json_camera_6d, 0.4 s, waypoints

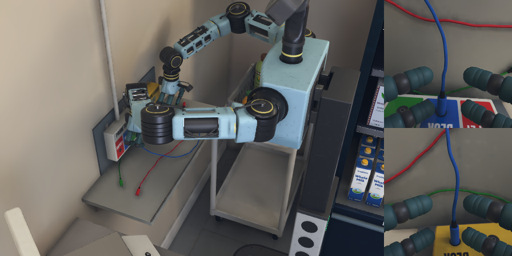R -82 -85 1829, -3 78 63, -45 55 -70, 25, tips 19 -20 109, 19 21 109, -19 21 109, -19 -21 109. L -184 57 1648, -2 78 63, -33 59 -74, 24, tips 19 20 109, 19 -20 109, -19 -20 109, -19 20 109. Camera 1152, -1 -79 -62
{"right": {"position": [-0.082, -0.085, 1.829], "rotation": [0.891, 0.305, -0.337, -0.454, 0.550, -0.701], "gripper": 0.025, "thumb": [0.019, -0.020, 0.109], "index": [0.019, 0.021, 0.109], "middle": [-0.019, 0.021, 0.109], "ring": [-0.019, -0.021, 0.109]}, "left": {"position": [-0.184, 0.057, 1.648], "rotation": [0.942, 0.221, -0.252, -0.335, 0.586, -0.738], "gripper": 0.024, "thumb": [0.019, 0.020, 0.109], "index": [0.019, -0.020, 0.109], "middle": [-0.019, -0.020, 0.109], "ring": [-0.019, 0.020, 0.109]}}

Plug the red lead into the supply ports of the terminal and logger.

{"right": {"position": [-0.046, -0.105, 1.842], "rotation": [0.694, 0.461, -0.553, -0.720, 0.432, -0.543], "gripper": 0.025, "thumb": [0.019, -0.020, 0.109], "index": [0.019, 0.022, 0.110], "middle": [-0.019, 0.021, 0.109], "ring": [-0.019, -0.020, 0.109]}, "left": {"position": [-0.165, 0.071, 1.617], "rotation": [1.000, 0.002, 0.005, 0.003, 0.619, -0.785], "gripper": 0.025, "thumb": [0.019, 0.021, 0.109], "index": [0.019, -0.020, 0.109], "middle": [-0.019, -0.020, 0.109], "ring": [-0.019, 0.020, 0.109]}}
